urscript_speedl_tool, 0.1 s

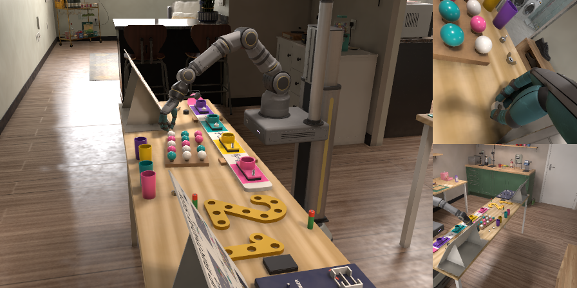R -177 564 1611, 0 100 0, -69 1 -72, 12, tips 13 26 104, 18 51 106, 3 51 105. Base. Camera 589, 1 36 93, 100 -2 0

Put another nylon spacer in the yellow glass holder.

speedl(in_tool([0.151, -0.001, -0.138, -0.01, -0.01, -0.62]), a=5)
rq_move(255)
set_thumb([0.000, 0.000, 0.000])
set_index([0.000, 0.000, 0.000])
set_middle([0.000, 0.000, 0.000])
set_base([0.000, 0.000, 0.00])
